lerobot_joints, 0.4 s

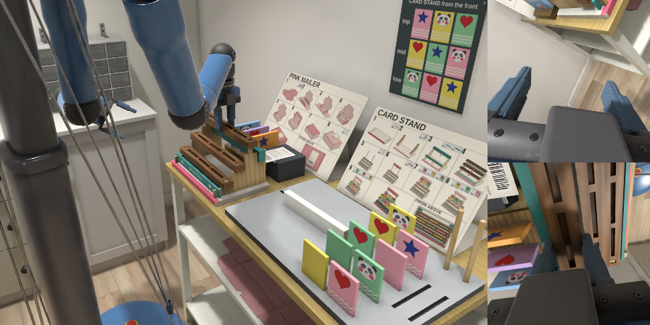R joints -35 23 87 0 -109 135, 476 65 177, 0 -1 -100, -99 17 0, 35. L joints 79 -6 95 57 -109 -166, 299 412 129, 71 -49 -50, -63 -13 -76, 94. Torso joints 768. Base. Camera -318 -932 666, 59 67 -44, 75 -66 -1
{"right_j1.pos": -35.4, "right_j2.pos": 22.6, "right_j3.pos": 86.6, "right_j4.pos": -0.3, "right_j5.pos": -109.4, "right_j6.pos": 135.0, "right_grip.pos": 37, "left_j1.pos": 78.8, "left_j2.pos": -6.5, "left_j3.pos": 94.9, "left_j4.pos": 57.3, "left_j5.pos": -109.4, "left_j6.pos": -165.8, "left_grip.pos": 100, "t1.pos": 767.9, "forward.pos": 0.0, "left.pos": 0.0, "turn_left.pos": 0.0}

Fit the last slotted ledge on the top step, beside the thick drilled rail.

{"right_j1.pos": -35.4, "right_j2.pos": 22.3, "right_j3.pos": 85.2, "right_j4.pos": -0.3, "right_j5.pos": -107.7, "right_j6.pos": 135.0, "right_grip.pos": 26, "left_j1.pos": 78.8, "left_j2.pos": -6.5, "left_j3.pos": 94.8, "left_j4.pos": 57.2, "left_j5.pos": -109.4, "left_j6.pos": -165.8, "left_grip.pos": 100, "t1.pos": 767.9, "forward.pos": 0.0, "left.pos": 0.1, "turn_left.pos": 0.0}
